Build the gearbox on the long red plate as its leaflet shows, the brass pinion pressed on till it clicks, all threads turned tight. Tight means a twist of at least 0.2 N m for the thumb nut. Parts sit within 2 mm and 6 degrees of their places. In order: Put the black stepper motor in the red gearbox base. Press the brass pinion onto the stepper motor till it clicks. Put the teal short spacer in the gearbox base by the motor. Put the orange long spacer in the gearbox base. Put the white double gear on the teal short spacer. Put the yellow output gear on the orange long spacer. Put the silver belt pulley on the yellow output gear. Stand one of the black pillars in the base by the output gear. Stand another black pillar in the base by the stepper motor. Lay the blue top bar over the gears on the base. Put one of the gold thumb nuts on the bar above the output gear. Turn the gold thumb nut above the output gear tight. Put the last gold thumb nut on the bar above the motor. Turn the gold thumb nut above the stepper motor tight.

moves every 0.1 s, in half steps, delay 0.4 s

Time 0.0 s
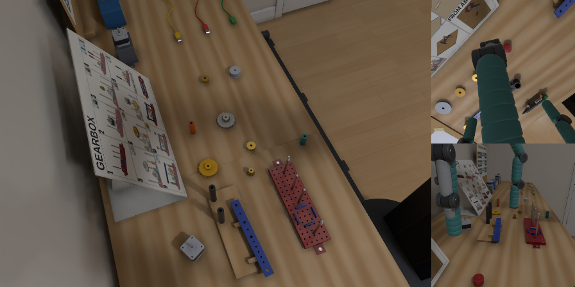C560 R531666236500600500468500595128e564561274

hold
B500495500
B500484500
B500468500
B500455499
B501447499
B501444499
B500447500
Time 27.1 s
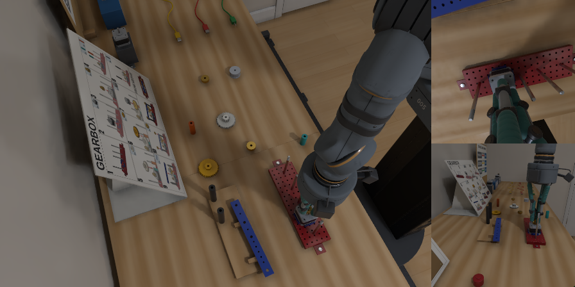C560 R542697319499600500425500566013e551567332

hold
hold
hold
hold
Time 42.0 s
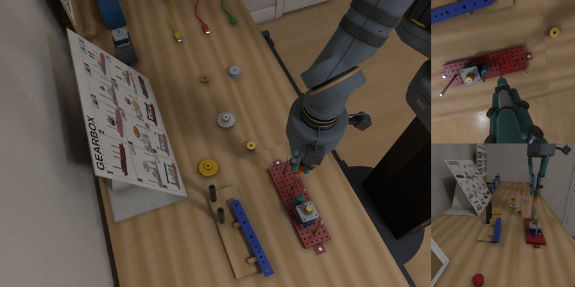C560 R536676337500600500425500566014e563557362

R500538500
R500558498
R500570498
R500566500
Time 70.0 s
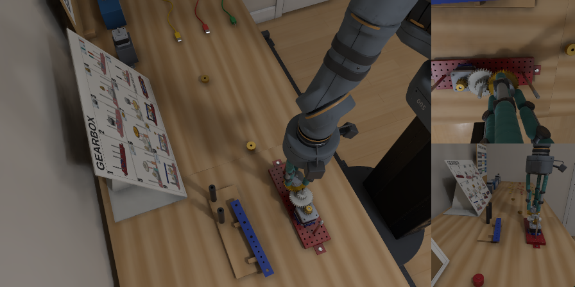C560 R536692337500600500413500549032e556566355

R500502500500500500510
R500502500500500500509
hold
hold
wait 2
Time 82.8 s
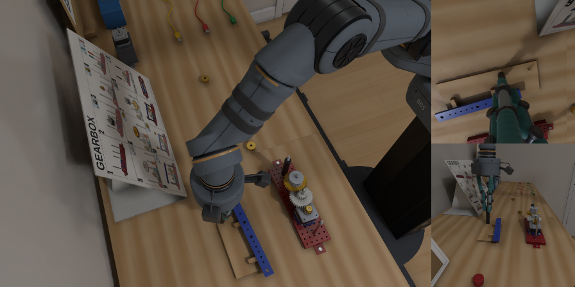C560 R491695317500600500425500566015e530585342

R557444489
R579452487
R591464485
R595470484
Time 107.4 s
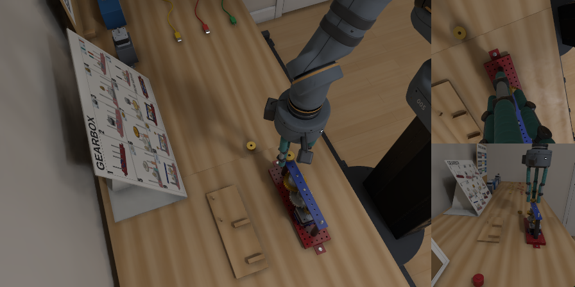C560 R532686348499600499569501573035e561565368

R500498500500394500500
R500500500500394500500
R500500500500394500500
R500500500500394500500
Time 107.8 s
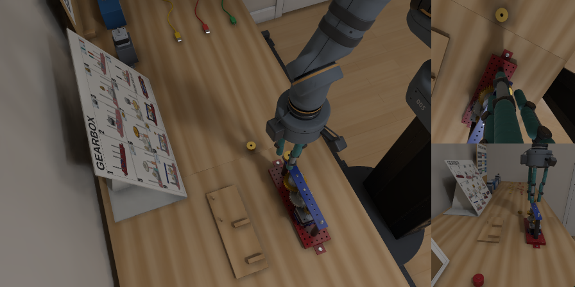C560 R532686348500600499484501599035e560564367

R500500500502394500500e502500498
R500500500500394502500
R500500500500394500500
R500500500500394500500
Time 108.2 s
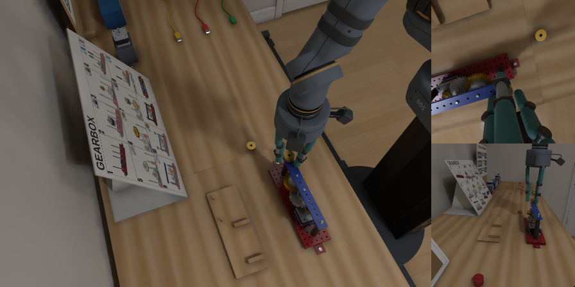C560 R532686348500600499424501565035e559563367

R498500500502394500500
R500500500502394502500
R500500500500394500500
R502500500500394500500
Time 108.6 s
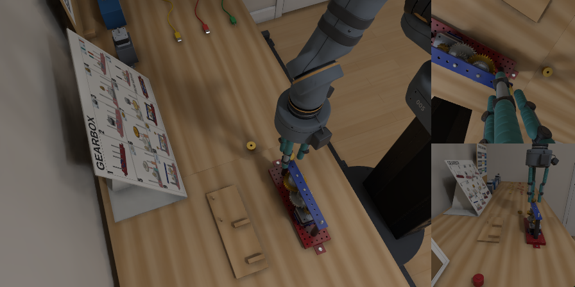C560 R532686348500600499402500479035e558563367

R500500500500394500500
R500500500500394502500
R500500500500400502500e502500502
R500500500500438500500
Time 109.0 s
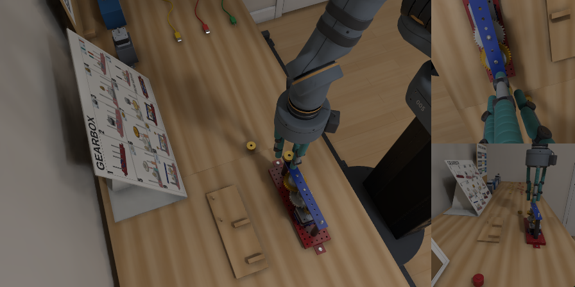C560 R532686348500600499439499421035e558562366

hold
R500500500500498500500
hold
R500500500500500500465
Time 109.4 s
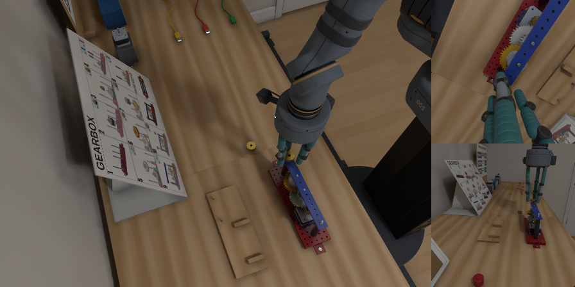C560 R532686348500600499510499400035e557561366

hold
hold
R500500500
hold
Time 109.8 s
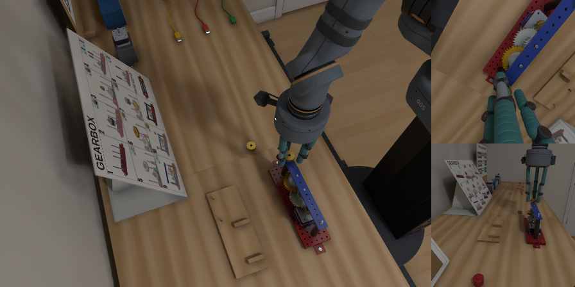C560 R532686348500600499513499401034e557562366

hold
R500500500500508500500
R500500500500548500500
R500500500500588500500
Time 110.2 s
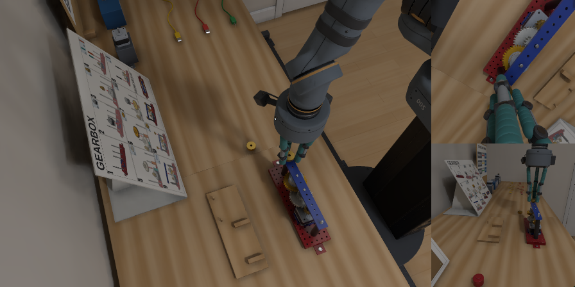C560 R532686348500600499513499401025e557562366

R500500500500606500500
R500500500500608498500
R500500500500608498500
R500500500500610500500e508506506
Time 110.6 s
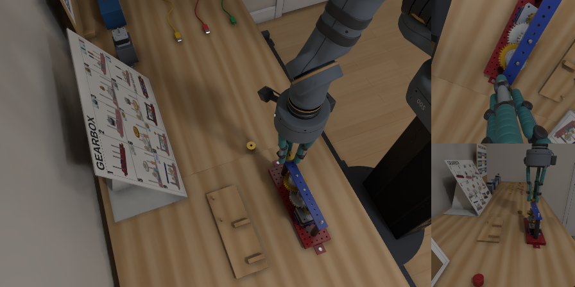C560 R532686348500600499488499401025e557562366

R500500500500610498500
R500500500500610498500
R500500500500610500500
R500500500498610500500
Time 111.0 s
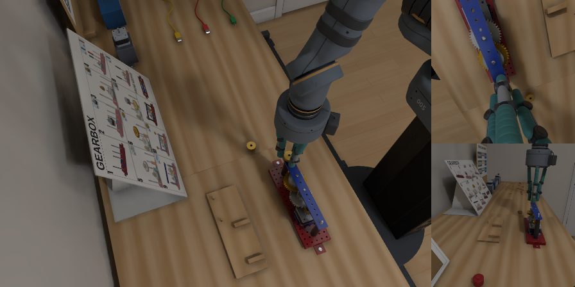C560 R532686348499600500413499450025e558562366

R500500500498610500500
R500500500500608500500
R500500500500608498500
R500500500498610500500
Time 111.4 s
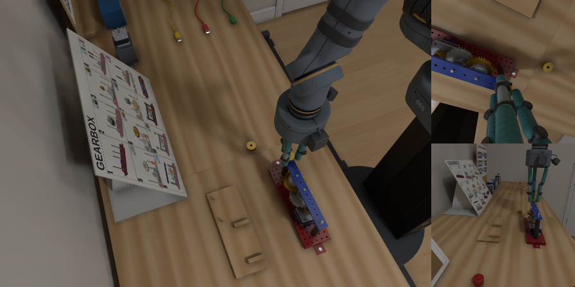C560 R532686348500600500402500521025e558562366

R500500500498610500500
R500500500500610500500
R500500500500610500500
R500500500498610500500e519514511
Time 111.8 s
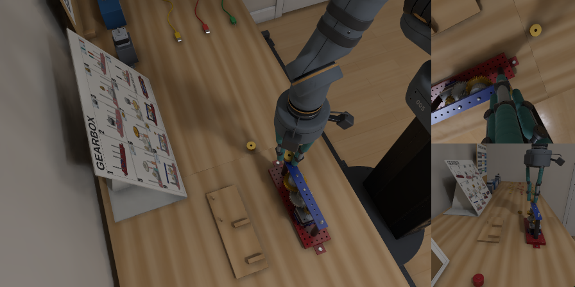C560 R532686348500600500459500591025e559563366

R500500500498608500500
R500500500498608500500
R500500500500610498500
R500500500500610498500e510510505
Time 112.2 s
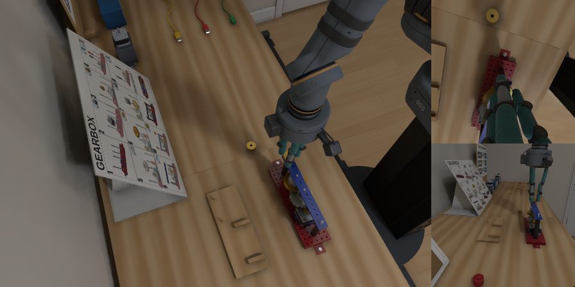C560 R532686348500600500530500595025e559563366

R500500500500610500500
R500500500500608500500
R500502500500608500500
R500502500500606500500
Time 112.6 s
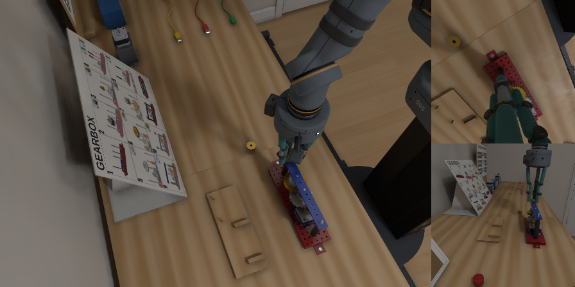C560 R532686348500600500591500542025e561565368

R500502500500586500500
R500500500500560500510
R500500500500530500500
hold
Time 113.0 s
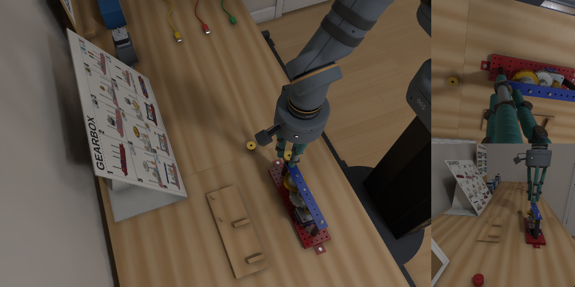C560 R532686348500600499588500452025e563567369

R500500498500500500500
R500500498500494500500
R500500500500456500500
R500500502500416500500
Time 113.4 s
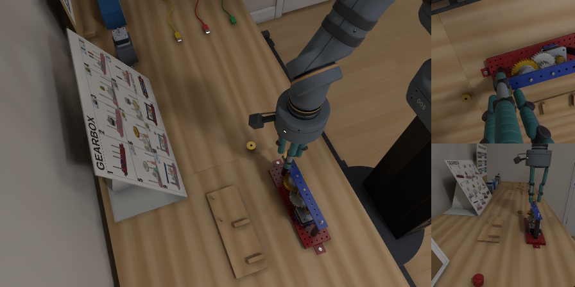C560 R532686348500600499571500430035e564567369

R500500500500398500500
R500500498500394500500e496496498
R500500500500394500500
R500500502500396500500
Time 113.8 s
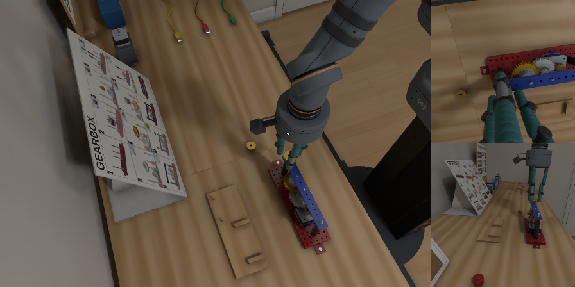C560 R532686348500600499590500456035e563566369

R500500500500396502500
R500500500500396502500
R502500500500396500500e500500500
R500500500500396500500
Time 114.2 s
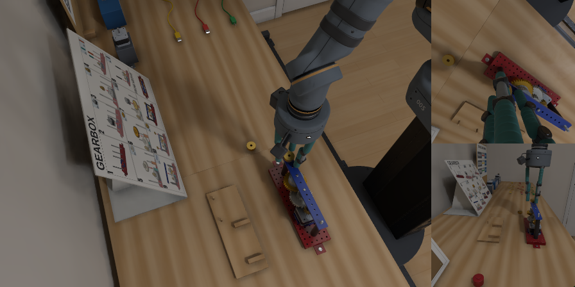C560 R532686348500600499597500525035e562566368

R500500500500396500500
R498502500500396500500
R498500500500396500500
R502500500500394500500
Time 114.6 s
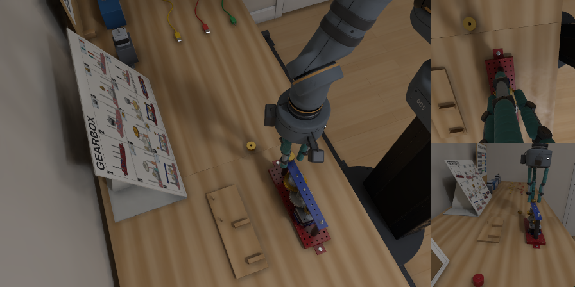C560 R532686348500600499550501587035e561565368

R500500500500394502500
R500500500500396502500
R500500500502396500500e500498498
R500500500502396500500
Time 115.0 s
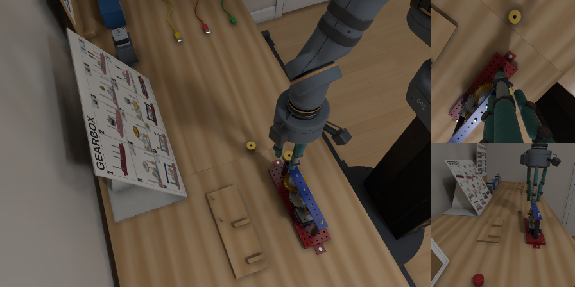C560 R532686348500600499473501596035e560564367

R500500500500396500500
R500500500500396500500
R498500500500394500500
R500500500500394500500
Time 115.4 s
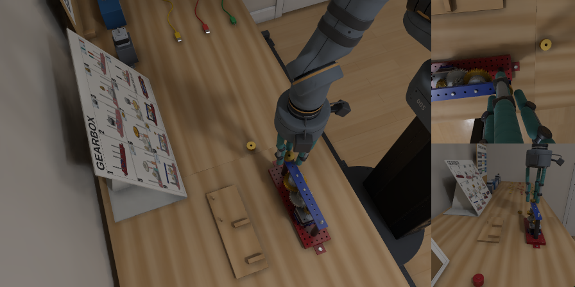C560 R532686348500600499412500547035e559563367

R500500500500396502500
R500500500500396502500e502500502
R500500500502396500500
R500500500502396500500
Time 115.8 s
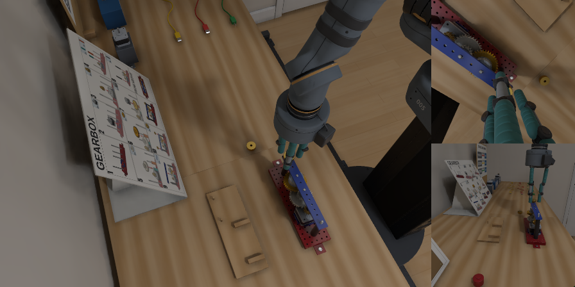C560 R532686348500600499408500460035e557562366

R500500500500396502500
R500500500500402502500
R502500502500440500500
R500500500500480500500
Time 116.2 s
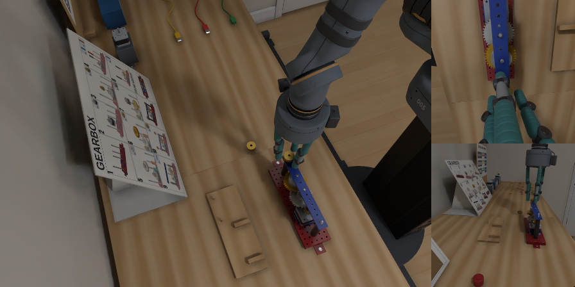C560 R532686348500600499455500411035e557562366

hold
hold
R500500500500500500465
hold
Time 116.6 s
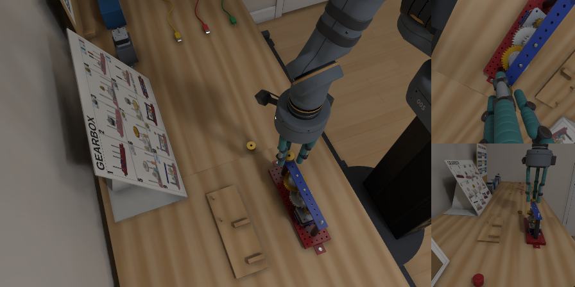C560 R532686348500600499511499401035e557561365

hold
hold
hold
hold
R500500500500508500500
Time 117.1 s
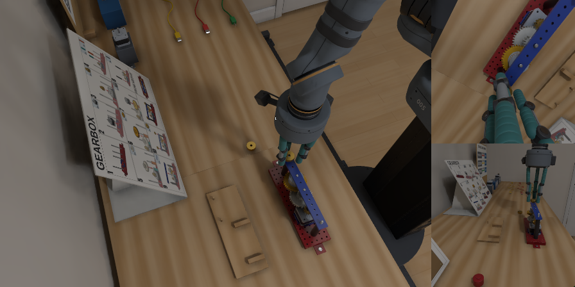C560 R532686348500600499511499401026e557561365

R500500500500546500500
R500500500500588498500
R500500500500606498500e506504506
R500500500500610498500
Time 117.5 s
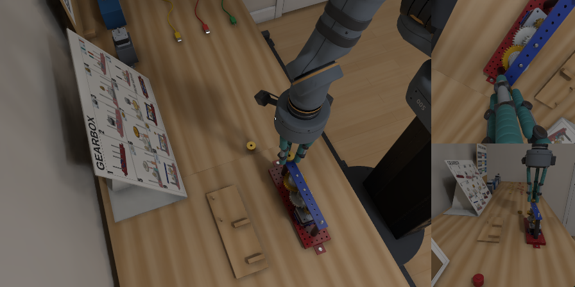C560 R532686348500600499511499401024e557561365

R500500500500610500500
R500500500500608500500
R500500500500608500500
R500500500500610498500
